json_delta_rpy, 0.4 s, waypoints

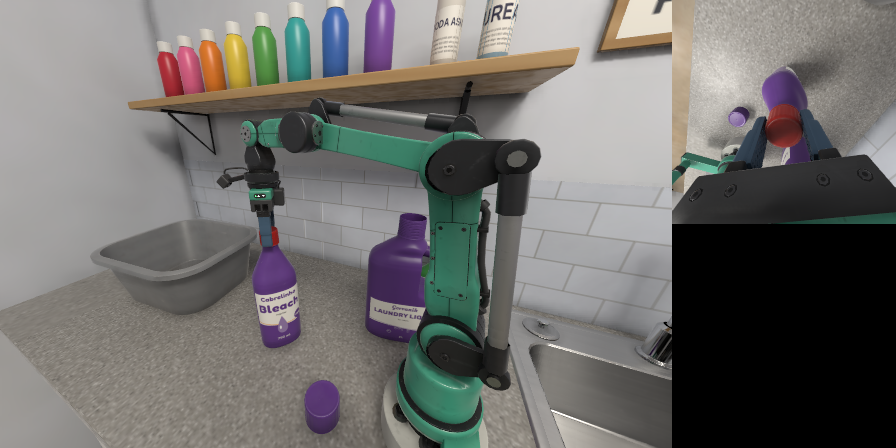R 322 -46 255, 0 1 -100, 55 -84 -1, 34. Camera 39 256 427, 40 -85 -35, -91 -42 0

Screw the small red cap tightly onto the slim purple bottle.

{"arm": {"position": {"x": 42.5, "y": 1.9, "z": -0.3}, "rotation": {"roll": -0.1, "pitch": -0.3, "yaw": 10.1}, "grip": 0.02}}
